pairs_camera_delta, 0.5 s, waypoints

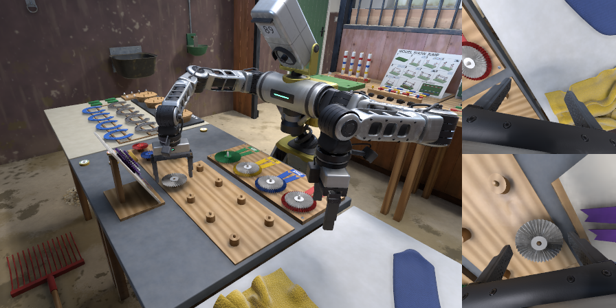R -188 72 945, 0 89 46, -96 13 -26, 98. L 208 125 650, 0 89 45, -6 45 -89, 95. Base. Camera 537, 0 -89 -45

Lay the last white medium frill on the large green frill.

R: position x=+0 y=+5 z=+3 rotation rx=-0.2 ry=+0.3 rz=+0.4 grip=-17 | L: position x=+0 y=-1 z=+1 | base forward=+0 left=+0 turn_left=+0.0
